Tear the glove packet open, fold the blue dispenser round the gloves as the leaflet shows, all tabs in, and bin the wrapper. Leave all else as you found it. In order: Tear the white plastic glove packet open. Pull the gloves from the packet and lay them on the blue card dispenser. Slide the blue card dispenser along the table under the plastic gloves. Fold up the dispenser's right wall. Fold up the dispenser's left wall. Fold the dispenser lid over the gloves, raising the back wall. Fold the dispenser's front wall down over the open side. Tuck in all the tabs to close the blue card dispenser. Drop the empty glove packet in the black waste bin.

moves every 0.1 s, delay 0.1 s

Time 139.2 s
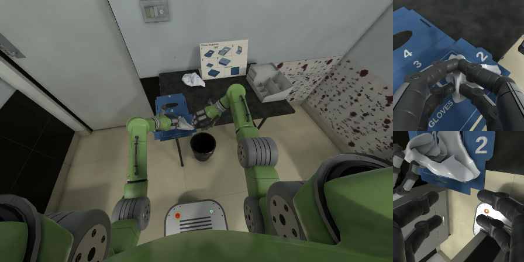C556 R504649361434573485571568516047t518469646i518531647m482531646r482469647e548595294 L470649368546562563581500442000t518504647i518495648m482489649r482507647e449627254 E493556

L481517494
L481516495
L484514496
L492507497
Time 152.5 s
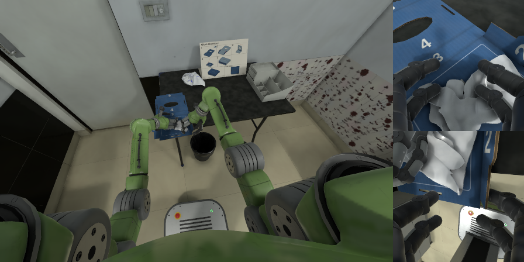C556 R490657358457590490588544519055t518469646i518539648m482531646r482469647e538600290 L463659380539562569586501450046t518531647i518469647m482468646r482531646e448628261 E493556

R488501498503499491500i500479496
R488503498502499491500i500480496 Lm500502501
R489505498502500492500i500481496 Lm500503501
R490507498502500493500i500482496 Lr500501501
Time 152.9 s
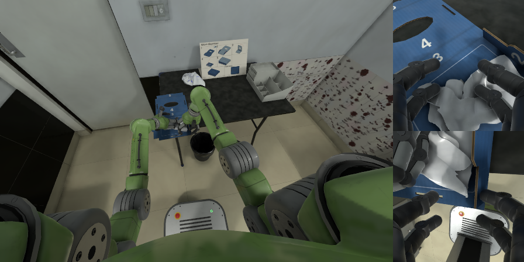C556 R486658357471595493593530521049t518469646i518533647m482531646r482469647e533598290 L463659380539562569586502450046t518531647i518469647m482468647r482530646e448628261 E493556

R491508497501499495500i500483496
R493507498500499497500
Lm500504500r500503501
Ri500491499 Lm500505500
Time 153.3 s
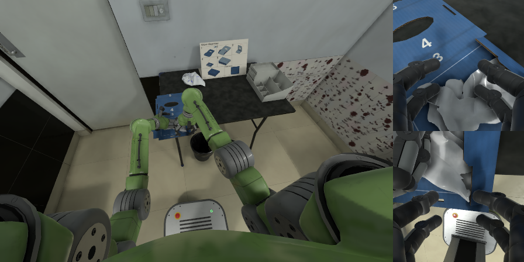C556 R483659357479598496596521521040t518469646i518525644m482531646r482469647e530598291 L463659380539561569586502450046t518531647i518469647m482467647r482529646e448628261 E493556

Ri500493500
R499503498i500495501
R502498498499501501500i500496501e502502499 Lm500505500
R506492499499502501500i500497501e504504498 L501509498r500503502
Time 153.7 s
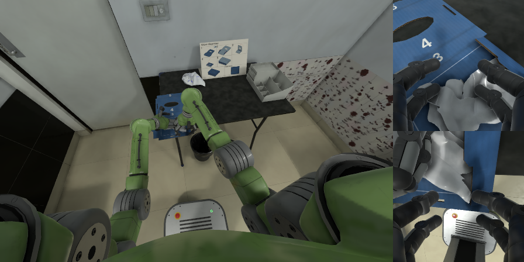C556 R483659357479598497596521521040t518469646i518524645m482531646r482469647e530598291 L463659380539561569586502450046t518531647i518469647m482468647r482530646e448628261 E493556

R507484499i500499501e503501500 L502497497498500499500m500505500
R505478501500500501500i500501500e502498501 L502484497r500503501
R499481504505496502500i500503500e501503499 L498474494496498497500
R495488507510493503500i500506500 L492474489492497495500m500499500r500499499
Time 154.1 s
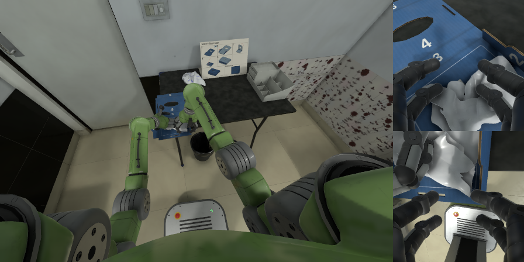C556 R486652357478598497596522519039t518469646i518523646m482531646r482469647e532598289 L463656379539563568586500450046t518531647i518469647m482472647r482533648e448626260 E493556

R492493509513491505500i500506501 L488483485488496493500m500497500r500498499
R491498510514490505500i500505500 L486492484486496492500
R490500512515490505500i500503500 L486497484485496492500m500498500
R490499512515490505500 L486498484485496492500
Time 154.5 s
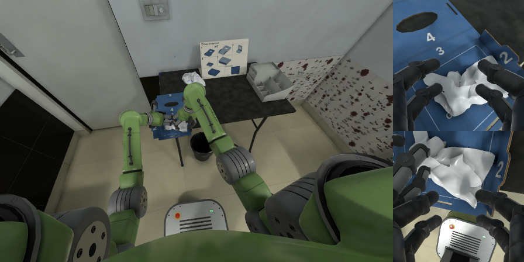C556 R482649362472595511591523535045t518469646i518529647m482531646r482469647e532603286 L459649373542569559588484456046t518531647i518469647m482470647r482532647e447622262 E493556

R491499511515491505500 L485498483485495492500
R491499511515491506500 L485498483485495492500
R490500511514490506500 L486498483485496492500
R490499512515490506500 L486498484486496492500
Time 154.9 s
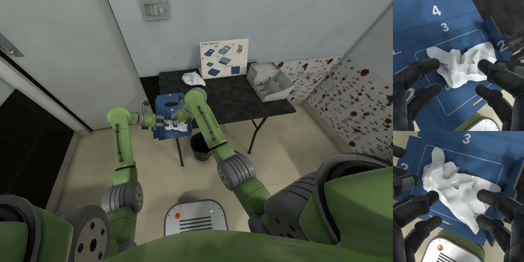C556 R477648367462588527582520553046t518469646i518531646m482531646r482469647e534609283 L453649366547575547588464468046t518531647i518469647m482470647r482531647e444617263 E493556

R491499512515491506500 L486498484486496492500
R491500511515491505500 L486498484485496492500
R490500511515490505500 L486498483485495492500
R490500511514490506500 L486498483485495492500
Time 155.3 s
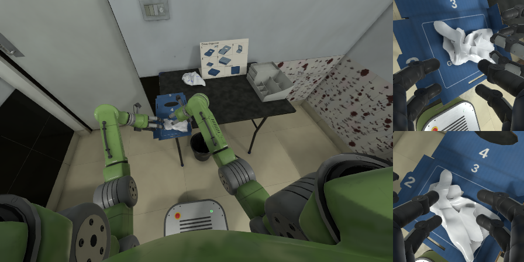C556 R472648373450578538572512568046t518469646i518531646m482531646r482469647e535615281 L447648358554577533584448484046t518531647i518469647m482470647r482531647e440612266 E493556

R491504511514491506500 L486499484485496492500
R492509511514491505500 L486499484485496492500
R495517507509494504500 L486499484486496492500
R499524502504498502500 L487498485487496493500
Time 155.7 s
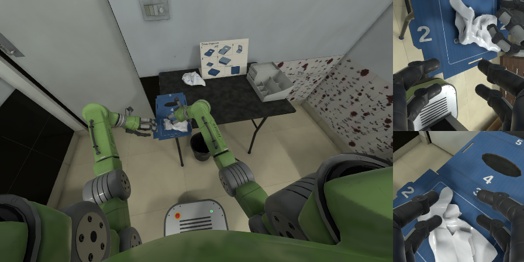C556 R468650379439565545560502580046t518469646i518531646m482531646r482469647e536620280 L440648351562576520577436503046t518531647i518469647m482470647r482531647e436606269 E493556

R500523499 L492498490492498496500
R500517499 L498499496
R501514499 L501500499499500500500
R502515498
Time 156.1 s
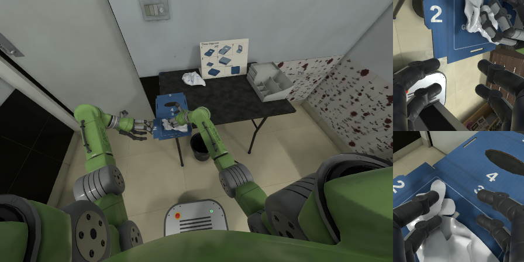C556 R467658380437562546559500581046t518469646i518531646m482531646r482470647e537623280 L437647346567573514572432513046t518531647i518469647m482470647r482531647e433602271 E493556

R502514498
L500500500
hold
hold
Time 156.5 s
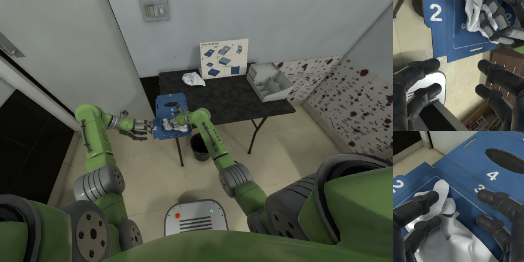C556 R467659381436561546559501581046t518469646i518531646m482531646r482469646e537624281 L437647347567573513572432514046t518531647i518469647m482470647r482531647e433602272 E493556

hold
hold
Rr500500502 L501500501
hold
L501500501
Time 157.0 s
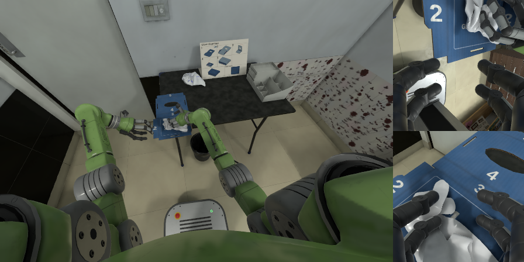C556 R467659381435561546559501581046t518469646i518531646m482531646r482469646e537624281 L437648347567573513572432514046t518531647i518469647m482470647r482531647e433602272 E493556

hold
hold
Rr500499502 L501513500
L503526501
L504531501
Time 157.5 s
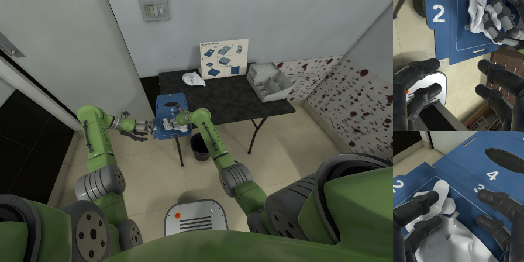C556 R467659381435561546559501581046t518469646i518531646m482531646r482469646e537624281 L437652347567573513572432514046t518531647i518469647m482470647r482531647e433603272 E493556

Re500502498 L504529501e501518500
L508523502
Rr500500502 L512515503
L515507503
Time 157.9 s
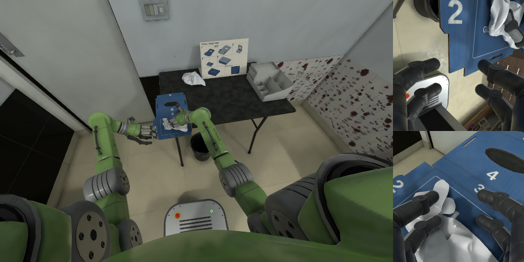C556 R467658381435561546559501581046t518469646i518531646m482531646r482469646e537623281 L440662348567573513572432514046t518531647i518469647m482470647r482531647e433609272 E493556

L516501503
L513496502
L508493501
L504492501500500501500
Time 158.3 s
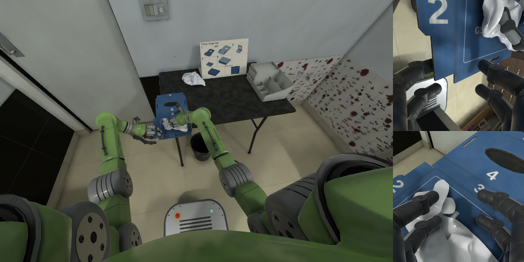C556 R467658381435561546559501581046t518469646i518531646m482531646r482469647e537623281 L446662349567573513572432514046t518531647i518469647m482470647r482531647e436610272 E493556

Rr500499502 L502490501500500502500
L503489501499500505500
L504489502498500508500i500504499
L507490502498500510500i500507499
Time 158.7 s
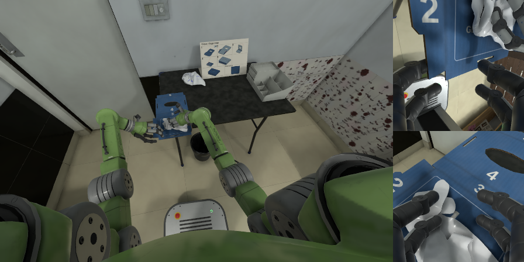C556 R467658381435561546559501581046t518469646i518531646m482531646r482469647e537623281 L447658349561578512577438515053t518531647i518462648m482470647r482531647e438608271 E493556

L508491502498500511500i500510498
L509493502499500512500i500513498
L511495502499500512500i500516497
Rr500499501 L512496503498500511500i500518496
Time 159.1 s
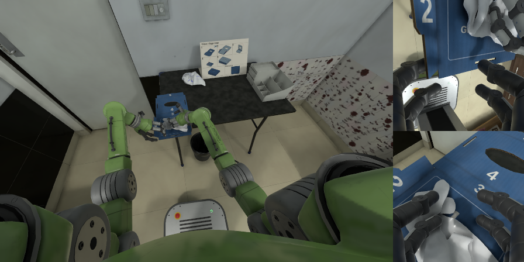C556 R467658381435561546559501581046t518469646i518531646m482531646r482469647e537623281 L450657350549587510585450517056t518531647i518459648m482470647r482531647e441607270 E493556

L512498503498501510500i500520496
L512499503499501510500i500521496
Rr500496502 L512501502499500510500i500520496
Rr500495502 L512504502498500509500i500520496
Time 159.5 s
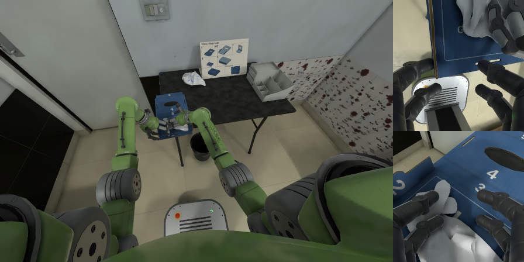C556 R467658381436561546559501581046t518469646i518531646m482531646r482472646e537623281 L454657351535594507592465518051t518531647i518464647m482470647r482531647e445606271 E493556

Rr500493502 L511506502498501508500i500518496
Rr500491503 L510507502499501507500i500517496
Rr500490503 L509507502499501506500
Rr500489503 L507506501
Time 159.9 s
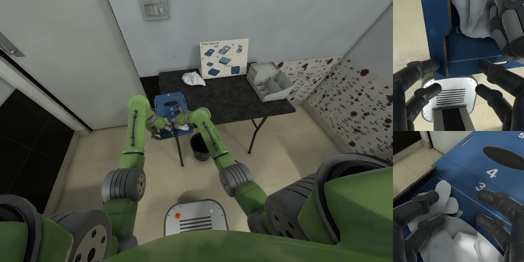C556 R467659381436561546559501581046t518469646i518531646m482531646r482474646e537623281 L457659352522597505595477519046t518531647i518469646m482470647r482531647e448606273 E493556

Rr500487503 L505505500500501500500
Rr500487503
Rr500486503 Li500507500
Rr500486503 Li500502501
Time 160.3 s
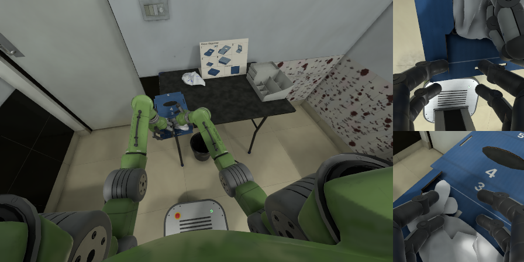C556 R467658381436561546559501581046t518469646i518531646m482531646r482472646e536623281 L458659352521598505596479519034t518531647i518481643m482470647r482531647e449606272 E493556

Rr500486503 Li500499502
Rr500485503 Li500496502
Rr500484503 L500502499t500497500i500501502m500504500r500496500
Re500502498 L499496499499497500500t500495500i500501502m500506500r500494500e500501500
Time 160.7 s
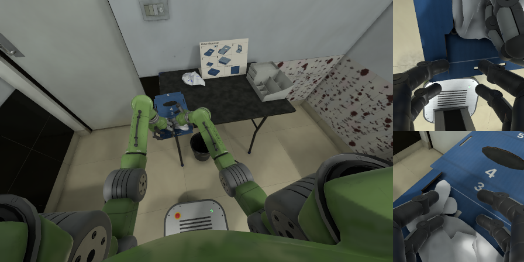C556 R467658381436561547559501581046t518469646i518531646m482531646r482472646e536623281 L458659352521598505596478518034t518531647i518481644m482470647r482531647e449606272 E493556

R499513496r500484502 L498488498499494500500t500495500i500501502r500494500e499497499
Rr500483502e500505498 L497481498499495499500t500495500i500503501m500506500r500494500e499495500
R499511496 L495475498t500495500i500505500m500506500r500494500
R499497496 L489467497500500500500t500495500i500505500m500506500r500494500
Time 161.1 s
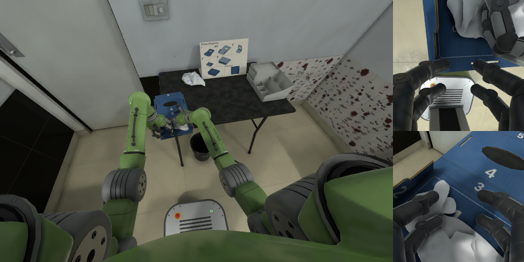C556 R467658381436561547559501581046t518469646i518531646m482531646r482470646e536623281 L457652351521598506594478525026t518524647i518482647m482477647r482524647e449605272 E493556

R499482495r500484502 L483462498502501500500t500495500i500505500m500506500r500494500
R501471490500502499500 L481475501508504499500t500495500i500505500m500506500r500494500
R505469482499505499500r500507499 L483490505514506499500t500495500i500505500m500506500r500494500
R509481468497509498500r500513498 L486500508516506499500t500495500i500505500m500506500r500494500
